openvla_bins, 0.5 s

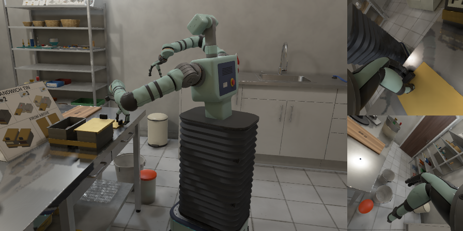R -126 -278 1910, -1 96 29, -83 -18 53, 81, tips 13 -10 103, 18 89 104, 3 90 105. L -311 39 1608, -40 83 38, -87 -48 14, 25, tips 13 -21 104, 18 -59 105, 4 -59 105. Base. Camera 538, 2 -96 -29

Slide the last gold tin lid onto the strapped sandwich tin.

128 128 128 128 128 128 255 128 128 128 128 128 128 128 128 128 128 129 128 128 128 128 54 128 125 128 128 130 128 128 132 128 128 128 128
